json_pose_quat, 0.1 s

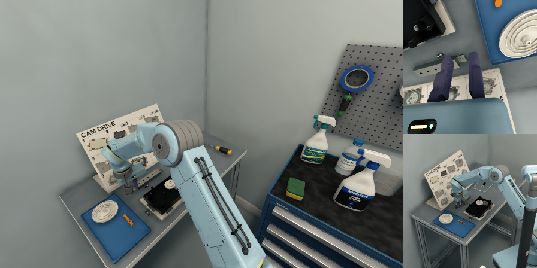R 607 238 94, 0 -1 -100, -36 93 -1, 25. Base. Camera 23 152 682, 79 -31 -53, -37 -93 0
{"arm": {"position": [0.607, 0.238, 0.094], "rotation": [0.000, 0.182, -0.983, 0.004], "gripper": 0.025}, "base": [0.000, 0.000, 0.000]}

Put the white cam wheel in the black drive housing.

{"arm": {"position": [0.601, 0.293, 0.094], "rotation": [-0.001, 0.183, -0.983, 0.003]}, "base": [0.000, 0.000, 0.001]}
